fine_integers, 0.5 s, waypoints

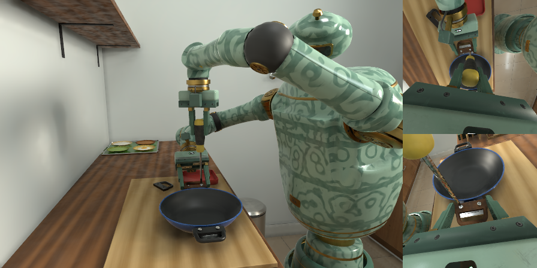R 468 -73 70, 5 82 -57, 100 -7 -1, 71. L 453 -62 241, -2 -1 -100, -89 46 1, 29. Base. Camera 621 698 384, -22 -96 -19, -97 22 -1
46797,-7313,7010,-17086,-15879,-8825,7126,45330,-6224,24146,16164,-26690,44,2874,0,0,0

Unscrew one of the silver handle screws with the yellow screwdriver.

46775,-7319,7053,-17087,-15879,-8834,6133,45596,-6640,24036,-389,-31227,289,21,18,22,6
